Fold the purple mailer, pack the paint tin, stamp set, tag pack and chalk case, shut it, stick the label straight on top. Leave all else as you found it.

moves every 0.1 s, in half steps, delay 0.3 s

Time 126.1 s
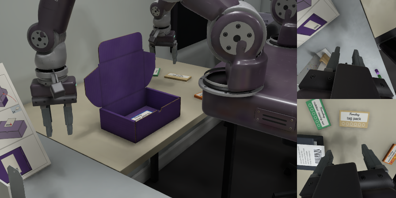C524 R517611599507597522596500472080e551513546 L448602431500600500598500518036e484485426

B526446526
B525448525
B522454521
B517463517
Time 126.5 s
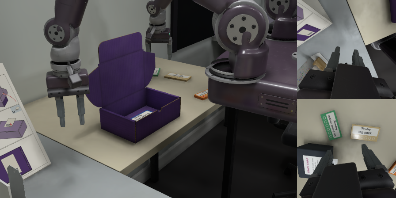C524 R513612616505597522598500478080e549514565 L454601444500600500597500524036e490485440

B511475512
B505488506
hold
hold
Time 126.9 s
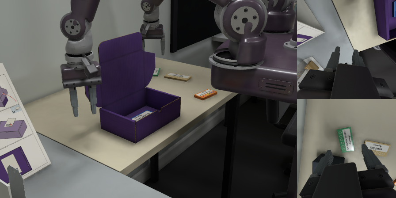C524 R506612633504598522599500485080e546513583 L459601458500600499595500530036e495485455

hold
hold
hold
hold
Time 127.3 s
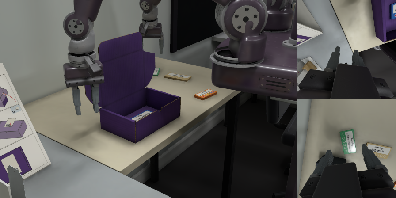C524 R505611635504597522599500486080e545513586 L460602458500600500595500531036e496485457

hold
hold
hold
R506536502
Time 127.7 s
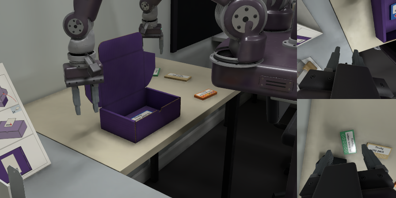C524 R505612635504597522599500486080e545513586 L459602459500600500595500531036e496485458

R509574505
R511588506
R509582505
R506566502
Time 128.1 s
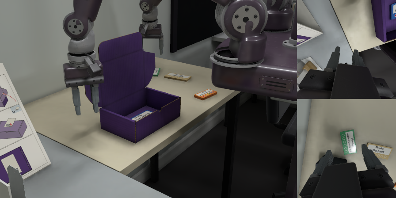C524 R505614635504597522599500486080e545515587 L459602459500600500595500531036e496485458

R504548501
R503526500
R501506498502502501460
R502500497502502501460
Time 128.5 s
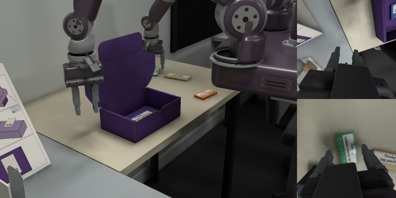C524 R506633636504598522599499485080e543531589 L459602459500600500595500531036e496485458

R503500500500500500460
R503498500499500502460
R503498500499500502490
R503500500500500500490
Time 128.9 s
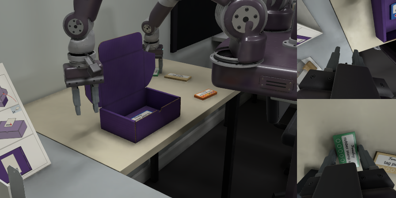C524 R507635636504597523599500485055e543532589 L459602459500600500595500531036e496485458

R501492498500500500490
R501448498502500501500
R500402500505498504500
R505380494505494506500
